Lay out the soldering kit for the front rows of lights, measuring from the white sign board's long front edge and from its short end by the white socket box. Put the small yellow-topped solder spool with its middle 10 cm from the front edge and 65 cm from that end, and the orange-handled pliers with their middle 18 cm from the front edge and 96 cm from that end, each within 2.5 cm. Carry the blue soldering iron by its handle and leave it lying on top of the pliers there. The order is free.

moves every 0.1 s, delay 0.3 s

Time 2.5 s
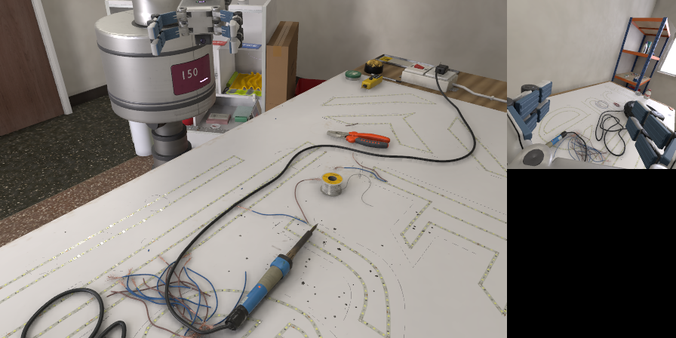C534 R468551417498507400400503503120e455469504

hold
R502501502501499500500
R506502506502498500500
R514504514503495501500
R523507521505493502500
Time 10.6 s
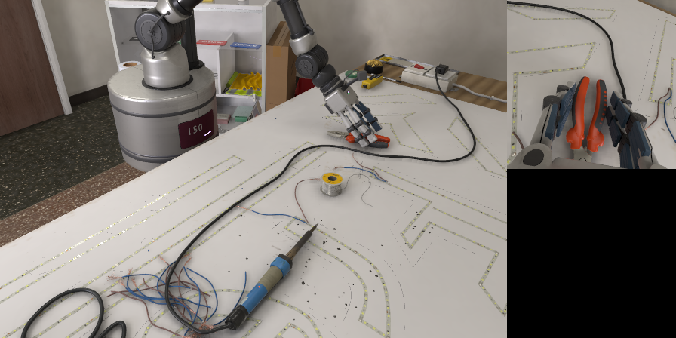C534 R574641500564570468456500410059e491527533

R500497500
R499492500
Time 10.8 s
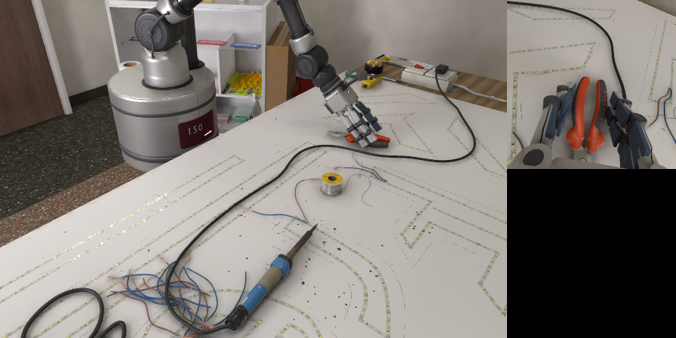C534 R574641500564570468456500410059e491527533

R499483500500501499500
R497477499500502500500
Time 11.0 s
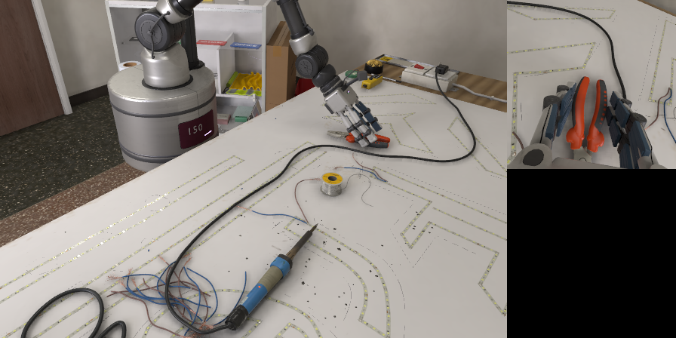C534 R574641500564570469456500410059e491527533

R495476498500503500500
R493480497500504500500
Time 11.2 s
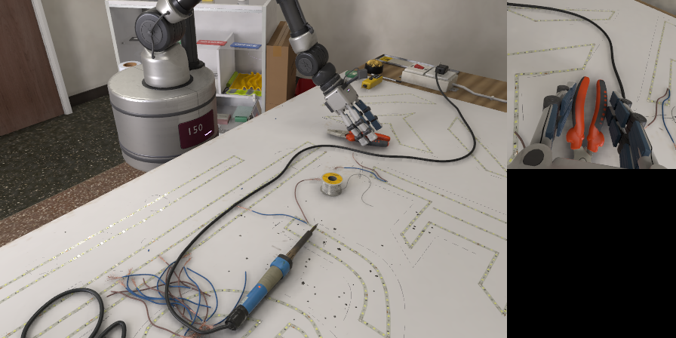C534 R574638500564570468456500410059e489525534

R494486497500504500500
R496492499500503500500
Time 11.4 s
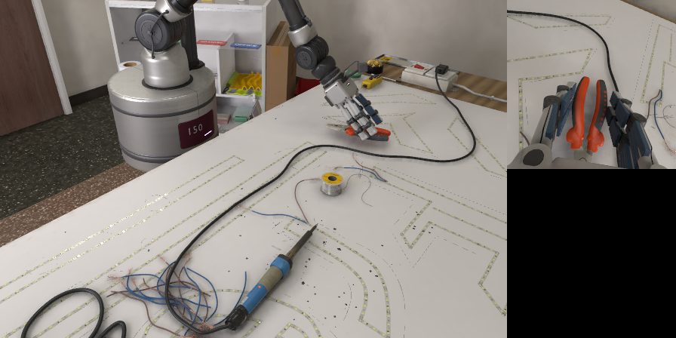C534 R573633500564570467454500411059e486521535

R498496500
hold
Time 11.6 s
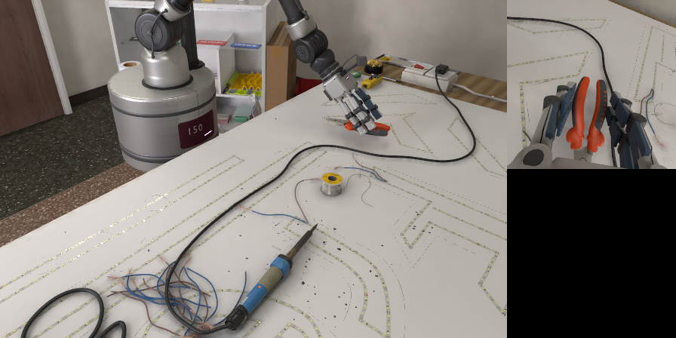C534 R571629499563570465451500413059e484519536

hold
hold
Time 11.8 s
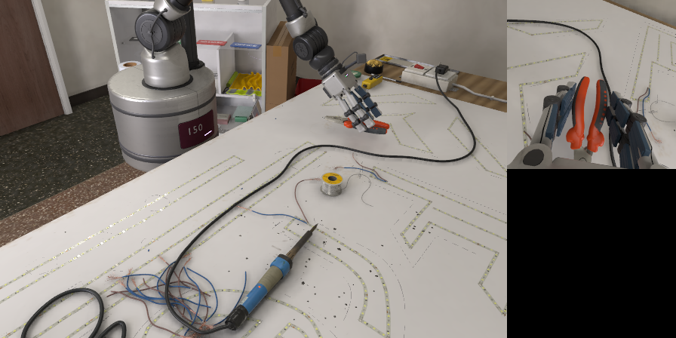C534 R571629499562570464450500413059e484518536

R496499497500502500500
R489499493500504500500
R479499487500508500500
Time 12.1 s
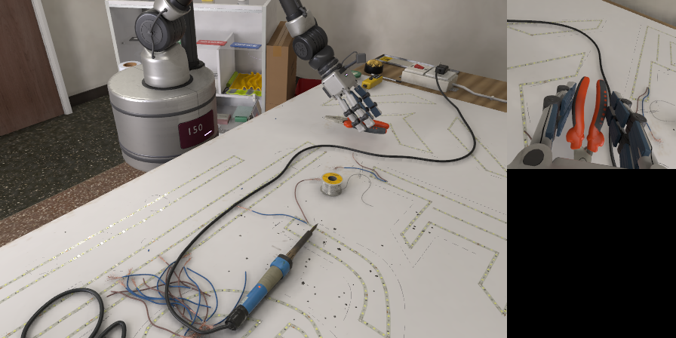C534 R571629499562570464450500413059e484518536

R471499482500512500500
R463499477500516500500
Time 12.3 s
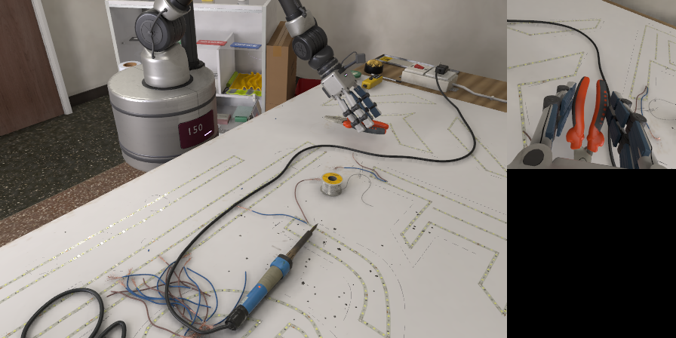C534 R569628497561570462448500415059e483518536

R456499474500518501500
R453499473500519501500
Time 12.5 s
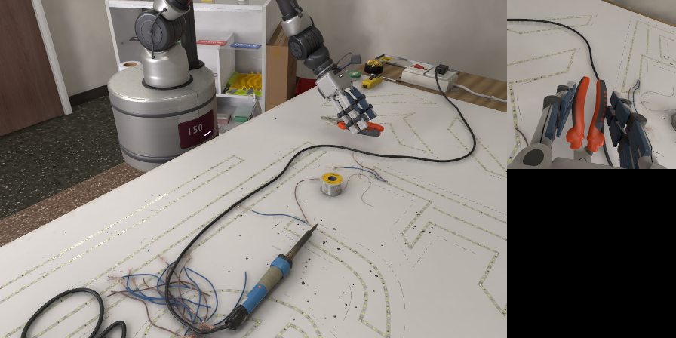C534 R563628494558569457441500419059e481516536

R454499472500519500500
R453499472499520500500
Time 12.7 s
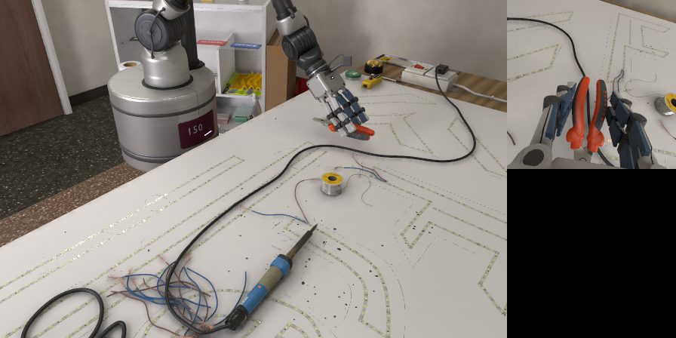C534 R554628488552570450431500428059e479514535

R453499472499520500500
R454499473500519500500
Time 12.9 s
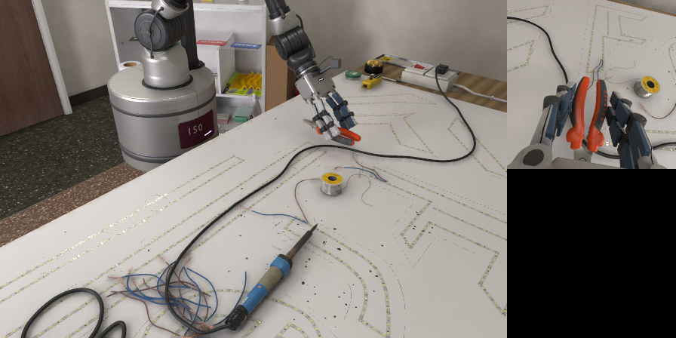C534 R544628482545570444421500438059e476513534

R454499472500519501500
R453499472500520501500
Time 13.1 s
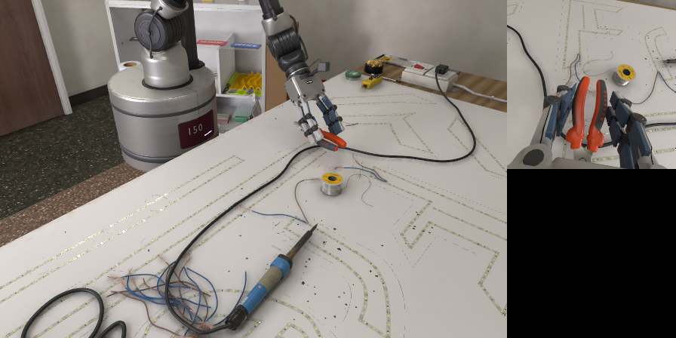C534 R534628476536569437413500450059e474512532

R453499473500520500500
R454499473500519500500
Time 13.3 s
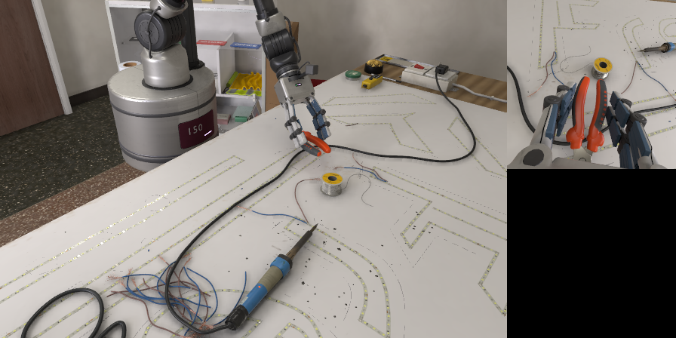C534 R524628470527570433407500463059e472511530

R453499473500519500500
R453499473500519500500
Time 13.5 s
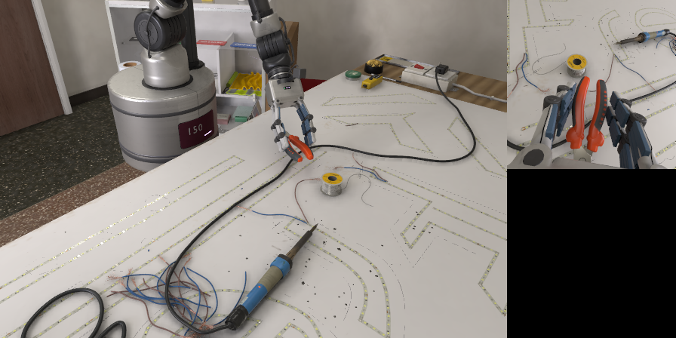C534 R514628464517570430403500477059e470510528

R454499473499519500500
R454499473499519501500
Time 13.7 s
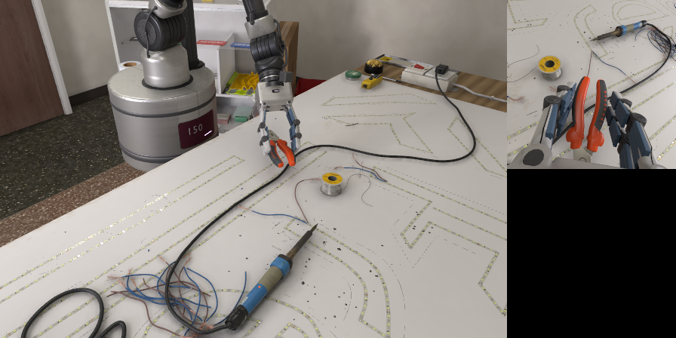C534 R504628458507570429400500491059e468510525

R455499474500519501500
R454499474500519500500
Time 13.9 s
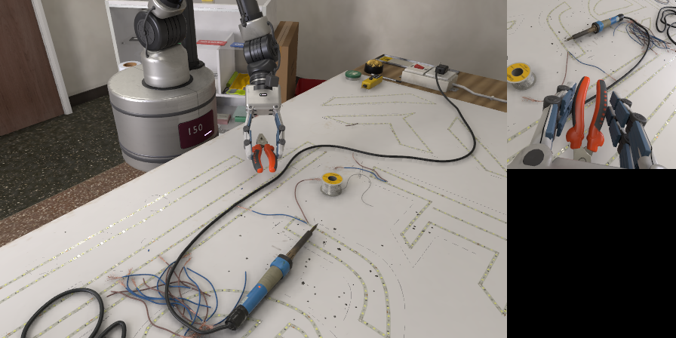C534 R494627452497569428400500505059e466510522

R454499473500519500500
R455500474500519500500
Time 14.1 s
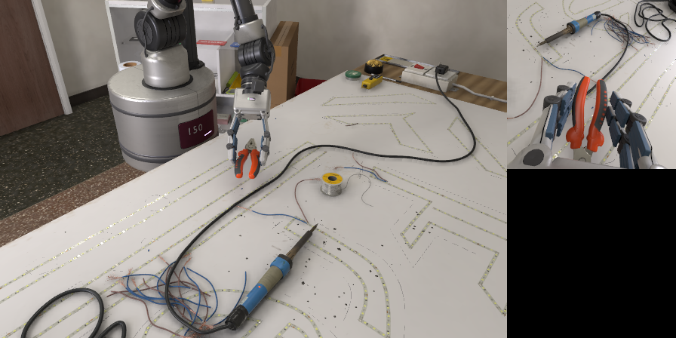C534 R484627446486569429402500519059e464511518

R458503476499517500500
R467511481499514500500
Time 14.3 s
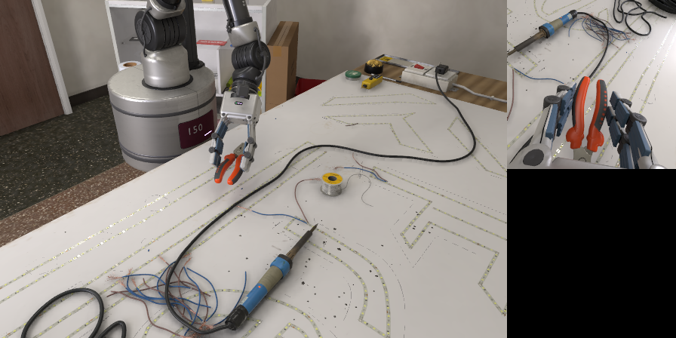C534 R474627440476570432406500533059e461512514

R478520487500509500500
R489523493500505500500
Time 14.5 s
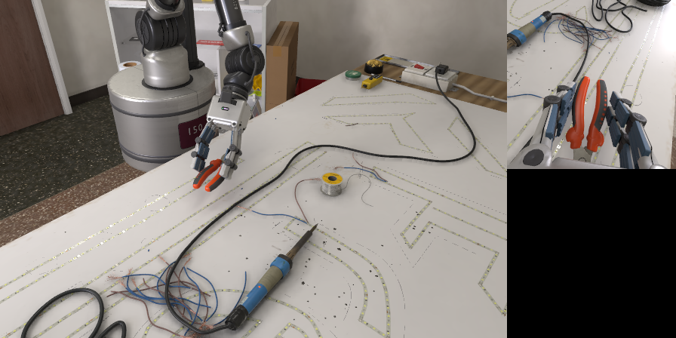C534 R465628435468569436411500545059e459513510

R496521498
R500516500
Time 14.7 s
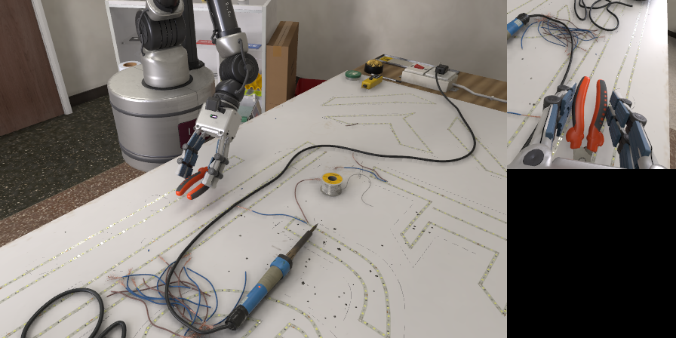C534 R459632432463570439414500552059e459517505

R501511500500500500500
R501505500
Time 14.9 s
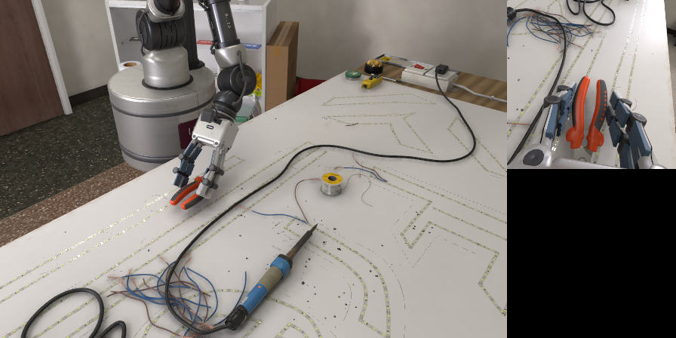C534 R458637431462569439415500553059e461520502

R501501501
hold
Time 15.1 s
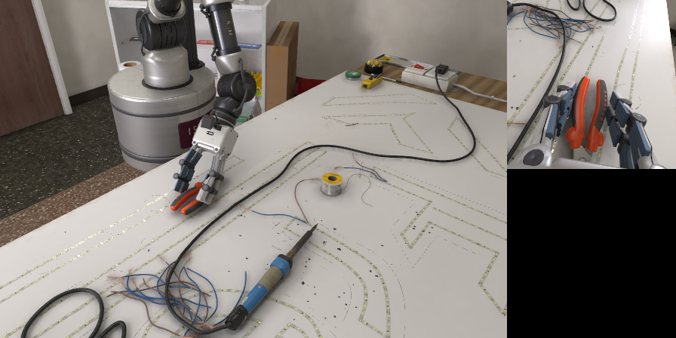C534 R458640431462569439415500553059e462522500

hold
R500500500500500500515
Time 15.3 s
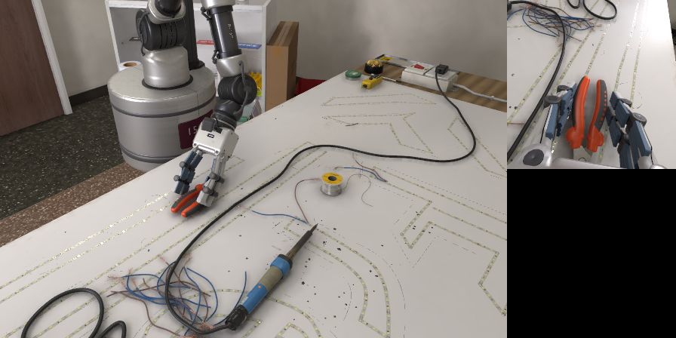C534 R458640431462569439415500553059e462522500

hold
hold
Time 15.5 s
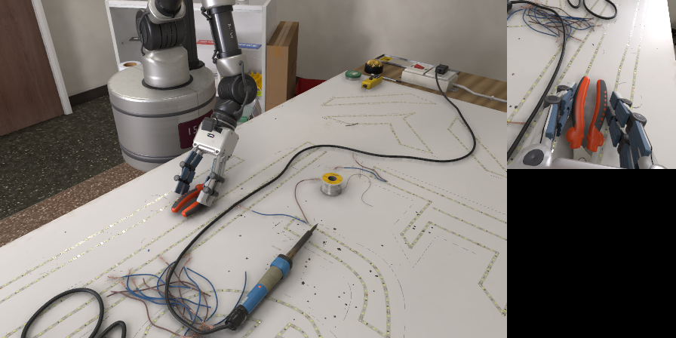C534 R458640431462569439415500553059e462522500

hold
R500499500
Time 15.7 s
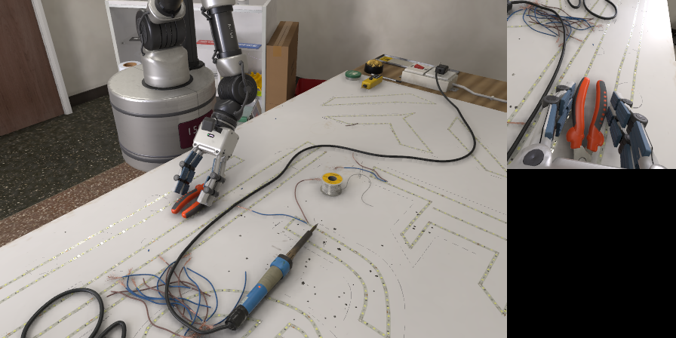C534 R458640431462569439415500553067e462522500

R500495500
R500488500
